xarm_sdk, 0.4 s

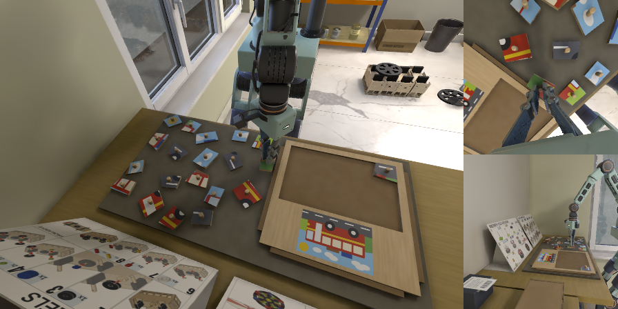R 439 92 74, 1 0 -100, -59 -81 0, 11. Base. Camera 825 151 576, -57 -25 -78, -32 94 -7
arm.set_servo_cartesian([438.6, 92.2, 73.6, -179.7, -0.2, -36.2])
arm.set_gripper_position(65)
base.move(0.0, 0.0, 0.0)

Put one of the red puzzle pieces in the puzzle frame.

arm.set_servo_cartesian([434.5, 145.0, 93.4, -179.8, -0.2, -20.2])
arm.set_gripper_position(0)
